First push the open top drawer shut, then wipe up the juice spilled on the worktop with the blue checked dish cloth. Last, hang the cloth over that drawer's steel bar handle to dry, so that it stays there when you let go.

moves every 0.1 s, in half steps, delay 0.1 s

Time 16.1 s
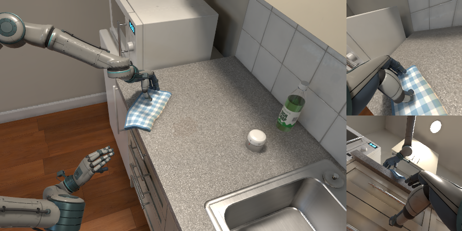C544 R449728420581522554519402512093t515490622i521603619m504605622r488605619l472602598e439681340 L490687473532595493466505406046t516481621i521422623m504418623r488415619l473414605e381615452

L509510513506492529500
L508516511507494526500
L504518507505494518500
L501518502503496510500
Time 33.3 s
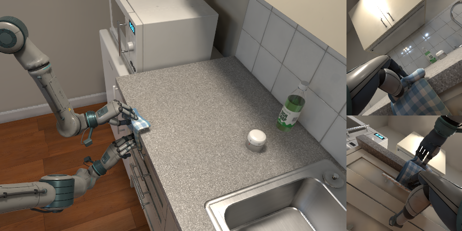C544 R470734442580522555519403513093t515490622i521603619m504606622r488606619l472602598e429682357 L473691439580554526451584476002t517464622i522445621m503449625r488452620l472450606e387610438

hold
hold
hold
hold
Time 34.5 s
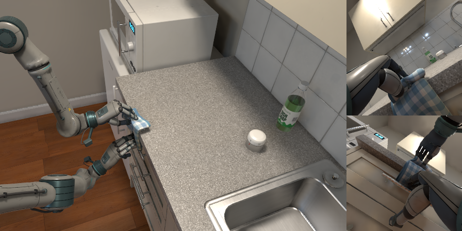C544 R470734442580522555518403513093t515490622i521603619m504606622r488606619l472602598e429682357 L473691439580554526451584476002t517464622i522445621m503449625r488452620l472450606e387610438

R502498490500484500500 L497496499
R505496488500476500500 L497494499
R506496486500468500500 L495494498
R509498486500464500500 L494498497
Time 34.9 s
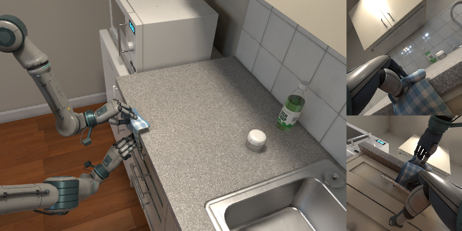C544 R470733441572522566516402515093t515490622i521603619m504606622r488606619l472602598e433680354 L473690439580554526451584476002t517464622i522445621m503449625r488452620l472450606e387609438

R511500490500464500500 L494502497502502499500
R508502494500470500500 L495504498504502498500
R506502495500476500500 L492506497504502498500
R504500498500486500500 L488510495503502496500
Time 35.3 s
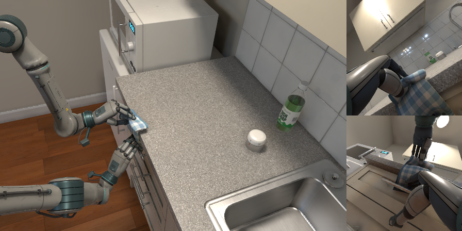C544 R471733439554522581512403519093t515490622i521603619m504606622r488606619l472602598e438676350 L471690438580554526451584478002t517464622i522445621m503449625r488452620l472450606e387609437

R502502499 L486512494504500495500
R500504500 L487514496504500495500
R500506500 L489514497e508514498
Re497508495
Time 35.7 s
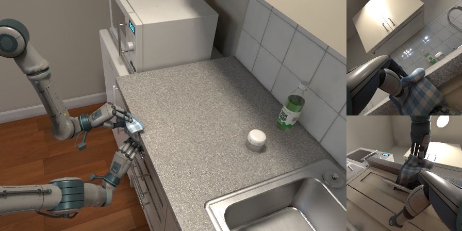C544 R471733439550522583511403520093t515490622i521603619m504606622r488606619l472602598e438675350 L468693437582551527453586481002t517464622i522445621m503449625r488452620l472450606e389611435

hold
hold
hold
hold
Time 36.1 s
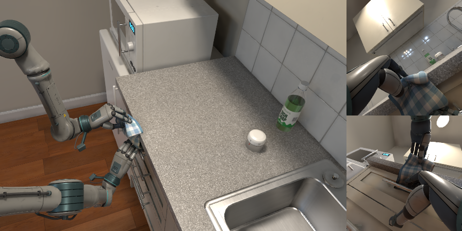C544 R471734439551522583511403520093t515490622i521603619m504606622r488606619l472602598e438676349 L468693437582551527453586481002t517464622i522445621m503449625r488452620l472450606e389612435

hold
hold
R498502501501502502500 L505494502502500495500
L509488504503500492500
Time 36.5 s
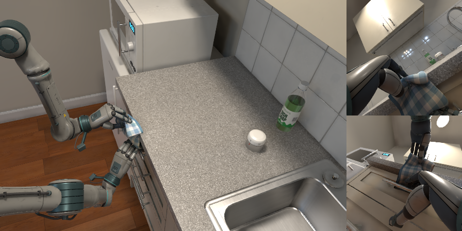C544 R471734439551522583511403519093t515490622i521603619m504606622r488606619l472602598e438676349 L468693437582550527454586481002t517464622i522445621m503449625r488452620l472450606e389612435

R496504500501504502500 L512488505503502494500
L513488507503500494500
R498502501500502500500 L507492505502500495500
L503496501
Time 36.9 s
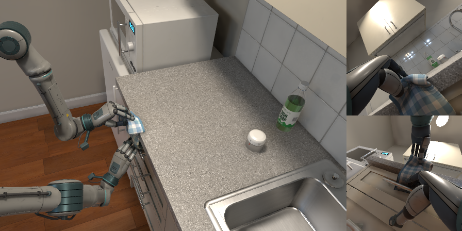C544 R471735439552522582513403519093t515490622i521603619m504606622r488606619l472602598e437677350 L471690438585545528458589483002t517464622i522445621m503449625r488452620l472450606e390613434

hold
hold
hold
hold
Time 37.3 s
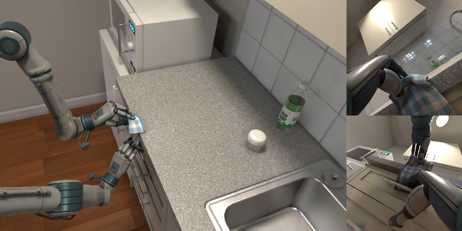C544 R471735439553522582513403519093t515490622i521603619m504606622r488606619l472602598e437677350 L471690438585545527458589483002t517464622i522445621m503449625r488452620l472450606e390613434

R489500492500504500500
R476498483497506499500 L498500501498498501500
R462496475497508499500 L498500501
R456498467498508501500 L498502501500500500500
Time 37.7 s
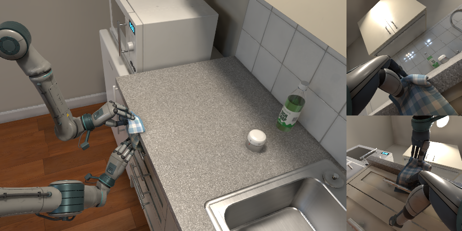C544 R467734437555523580513403519093t515490622i521603619m504606622r488606619l472602598e438676349 L471690438585545528458589482002t517464622i522445621m503449625r488452620l472450606e390612434

R456498464497508504500 L496504500
R466496461495508503500 L493506499502500499500
R480494449494508501500 L489510497504500498500
R497494434488506499500 L487514496
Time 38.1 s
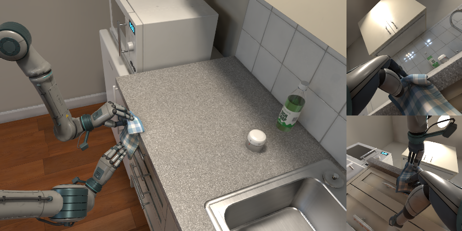C544 R459734428560527576516404522093t515490622i521603619m504606622r488606619l472602598e442674344 L470691438585545528458589483002t517464622i522445621m503449625r488452620l472450606e390613434

R512492415483504498500e536462434 L488516495503502496500e507516496
R519490407478500498500e535452425 L489518497503502496500e506522503
R519488420478498498500 L493522499503502496500e506526508
R516488440478496498500 L494524501503502496500e508530507
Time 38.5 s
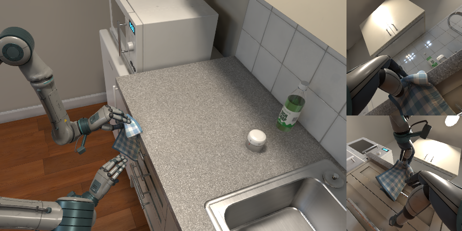C544 R462732409562536570515407534093t515490622i521603619m504606622r488606619l472602598e449666331 L467695437586542528460591485002t517464622i522445621m503449625r488452620l472450606e392616433

R514490466478494498500 L495530503503504496500e510532502
R511490487481494499500 L496534500503506496500e512536496
R514490497481492499500 L496538502504506495500e508542507
R521490501480490501500 L496542502503506494500e506550515
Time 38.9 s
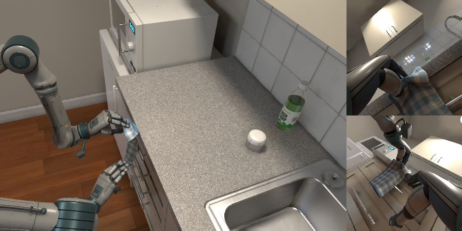C544 R464730403559546566512414549093t515490622i521603619m504606622r488606619l472602598e452655324 L466701437588539526462592489002t518464622i522445621m503449625r488452620l472450606e394623433

R524488503482490500500 L496548502501506493500e508560507
R525490505484490499500 L496552502501506493500e508560498
R523492506489492501500 L497554499503506492500e503566505
R524494508492496502500 L497556499504506491500e497574511
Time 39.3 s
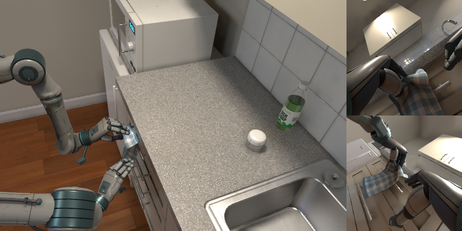C544 R469728404555554564508421560093t515490622i521603619m504606622r488606619l472602598e454645324 L466712438591534522467594492002t518464622i522445621m503449625r488452620l472450606e396635435

R522498520 L498554501503506489500e494570505
R518500531 L499548503502506490500
R517502541 L499542503502506490500
R517500550 L500532500501504493500
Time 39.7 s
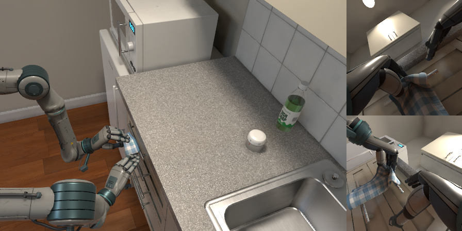C544 R474728408553556563508422562093t515490622i521603619m504606622r488606619l472602598e454642327 L466723438595527518474596495002t518464622i522445621m503449625r488452620l472450606e395651436

R513500556 L500516500
R509500552
R507500539
R505500527
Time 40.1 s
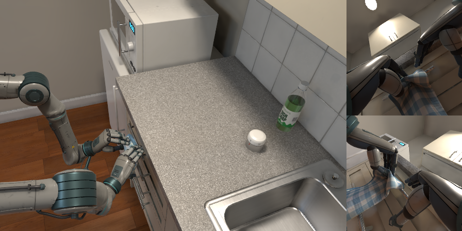C544 R476728420553556563508422562093t515490622i521603619m504606622r488606619l472602598e453644335 L466726438595524517476597495002t518464622i522445621m503449625r488452620l472450606e394657435

R503498514
R500500504
hold
hold
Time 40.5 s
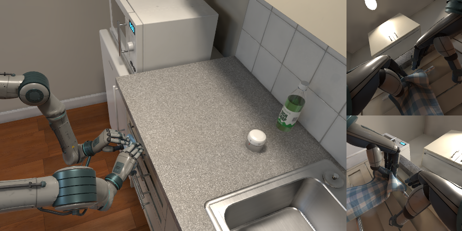C544 R477728423554556563508422562093t515490622i521603619m504606622r488606619l472602598e452644337 L466726438595525517476597495002t518464622i522445621m503449625r488452620l472450606e394657435

hold
hold
hold
hold
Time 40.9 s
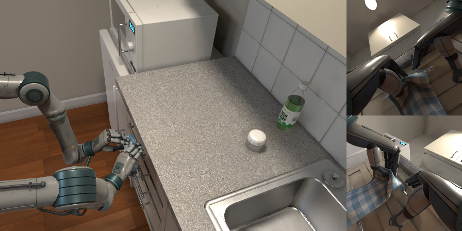C544 R477728423554556563508422562093t515490622i521603619m504606622r488606619l472602598e452644337 L466726438595525517476597495002t518464622i522445621m503449625r488452620l472450606e394657435

hold
hold
hold
hold
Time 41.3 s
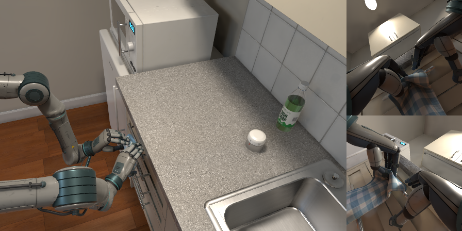C544 R477728423554556563508422562093t515490622i521603619m504606622r488606619l472602598e452644337 L466726438595525517476597495002t518464622i522445621m503449625r488452620l472450606e394657435

hold
hold
hold
hold
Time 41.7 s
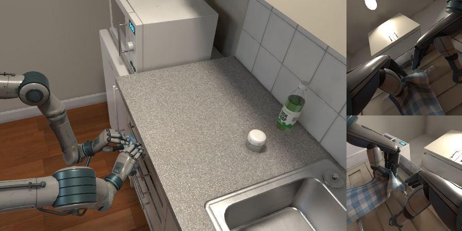C544 R477728423554556563508422562093t515490622i521603619m504606622r488606619l472602598e452644337 L466726438595525517476597495002t518464622i522445621m503449625r488452620l472450606e394657435

hold
hold
hold
hold
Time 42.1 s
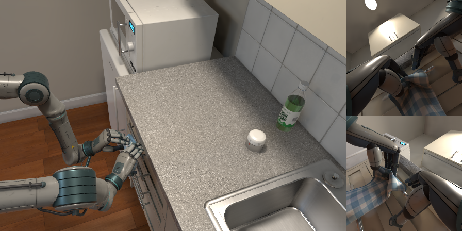C544 R477728423554556563508422562093t515490622i521603619m504606622r488606619l472602598e452644337 L466726438595525517476597495002t518464622i522445621m503449625r488452620l472450606e394657435

hold
hold
hold
hold
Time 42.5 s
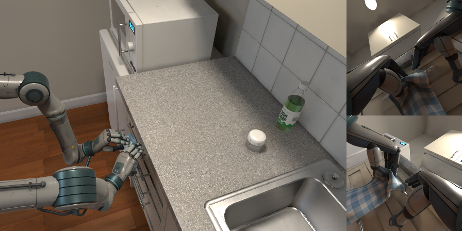C544 R477728423554556563508422562093t515490622i521603619m504606622r488606619l472602598e452644337 L466726438595525517476597495002t518464622i522445621m503449625r488452620l472450606e394657435

hold
hold
hold
hold
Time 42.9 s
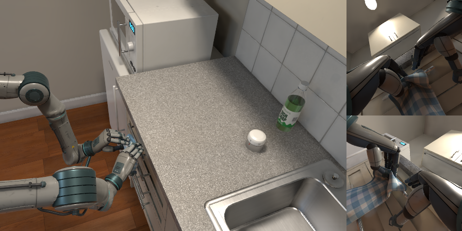C544 R477728423554556563508422562093t515490622i521603619m504606622r488606619l472602598e452644337 L466726438595525517476597495002t518464622i522445621m503449625r488452620l472450606e394657435

hold
hold
hold
hold
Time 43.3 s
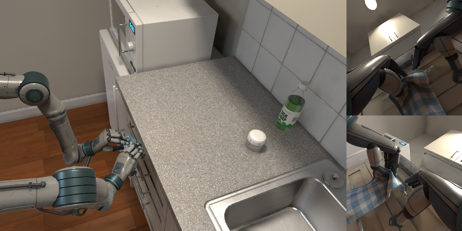C544 R477728423554556563508422562093t515490622i521603619m504606622r488606619l472602598e452644337 L466726438595525517476597495002t518464622i522445621m503449625r488452620l472450606e394657435

hold
hold
hold
hold
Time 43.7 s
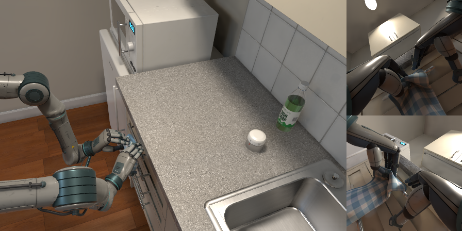C544 R477728423554556563508422562093t515490622i521603619m504606622r488606619l472602598e452644337 L466726438595525517476597495002t518464622i522445621m503449625r488452620l472450606e394657435

hold
hold
hold
hold
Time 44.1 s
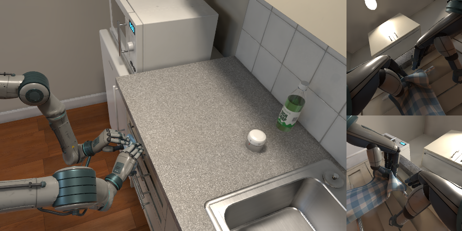C544 R477728423554556563508422562093t515490622i521603619m504606622r488606619l472602598e452644337 L466726438595525517476597495002t518464622i522445621m503449625r488452620l472450606e394657435

R498500483500498500500 L495488496
R492498463 L490474494501498502500
R486496442 L490460494500496504500
R480496431 L492450493499494507500
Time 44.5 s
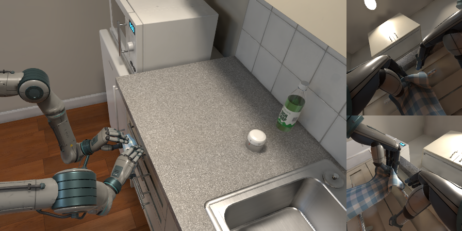C544 R476728417553556564508422562093t515490622i521603619m504606622r488606619l472602598e453643335 L464722437595526518475597495002t518464622i522445621m503449625r488452620l472450606e395653435

R474498437 L495446496497494508500
R471498450502500499500 L499444498497494508500
R467500472506504499500 L502440499498494505500
R461502491512508501500 L503436501498494505500
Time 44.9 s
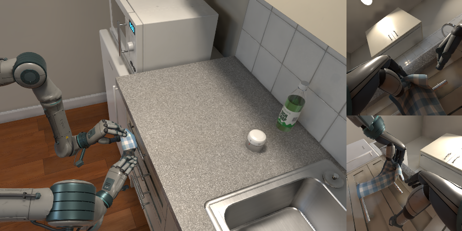C544 R470727405554555564508422562093t515490622i521603619m504606622r488606619l472602598e454641327 L463710436592532522469595493002t518464622i522445621m503449625r488452620l472450606e395639436

R456506503521512501500 L504434500499494507500
R457508509527516500500 L504434500497494508500e477432521
R464506514528518501500 L507436501497494506500
R472504524528516501500 L512436505497496506500
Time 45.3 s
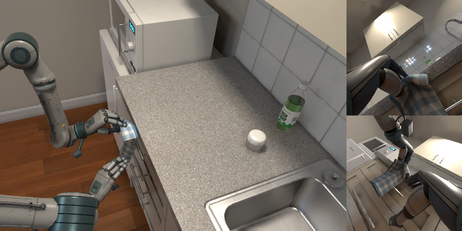C544 R462728405560545566514413547093t515490622i521603619m504606622r488606619l472602598e453652325 L464696436589537526464593490002t518464622i522445621m503449625r488452620l472450606e392623438

R480502535524514499500 L514444506498496505500
R484498547520512499500 L517450507498496505500
R485494562519510497500 L520464508
R485492575519510497500 L520474508499500503500
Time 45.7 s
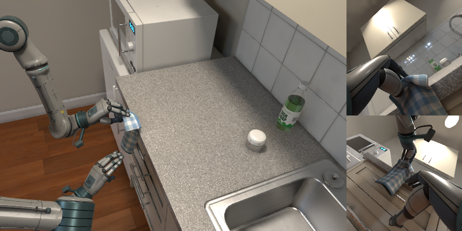C544 R458727414567533566517406530093t515490622i521603619m504606622r488606619l472602598e449664331 L467684438586542528461591487002t517464622i522445621m503449625r488452620l472450606e386612442

R485490580517508498500 L517484507
R486488573512506498500 L513488507499500503500
R489490557510504497500
R493494538506502499500
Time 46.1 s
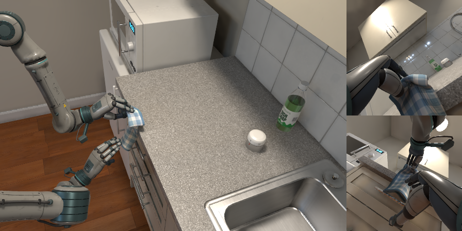C544 R455725430571524566517403517093t515490622i521603619m504606622r488606619l472602598e443673343 L470681439586543528459590487002t517464622i522445621m503449625r488452620l472450606e383609444

R496498518
hold
R502500499500500500500
hold
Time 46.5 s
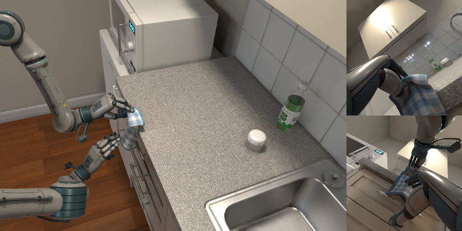C544 R454724434572523566517403515093t515490622i521603619m504606622r488606619l472602598e440674346 L470681439586543528459590487002t517464622i522445621m503449625r488452620l472450606e383609444

R500500500
L502500499
R506500503502502499500 L506494499497500499500
R513500507 L512490498496498500500
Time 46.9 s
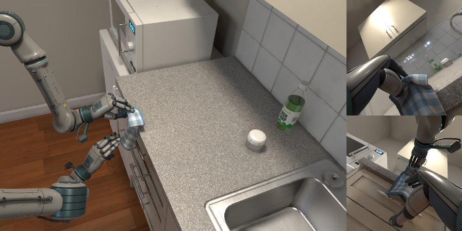C544 R454724434572522566516403515093t515490622i521603619m504606622r488606619l472602598e440674346 L471681439586543528459590487002t517464622i522445621m503449625r488452620l472450606e383609444

R519500510 L515488499496498500500
R524498512 L514488497495498498500
R532500513 L511494499
R536502513
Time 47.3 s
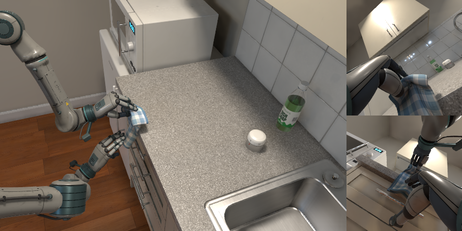C544 R459724436573522565516402514093t515490622i521603619m504606622r488606619l472602598e440674348 L474679439586544528460590483002t517464622i522445621m503449625r488452620l472450606e383609445

R539502514e499502503 L502504499
R540504515 L502504499
R533504512 L502504499
R523502509
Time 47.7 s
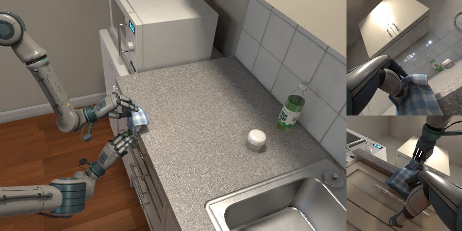C544 R468725439573521565516402514093t515490622i521603619m504606622r488606619l472602598e439674349 L474680439586544528460590483002t517464622i522445621m503449625r488452620l472450606e383609445

hold
R503500501
hold
hold
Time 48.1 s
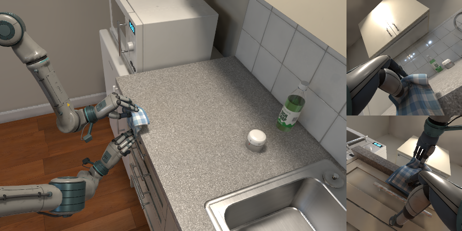C544 R470725440573522565516402514093t515490622i521603619m504605622r488606619l472602598e439674350 L474680439586544527460590483002t517464622i522445621m503449625r488452620l472450606e383610445

hold
hold
hold
hold
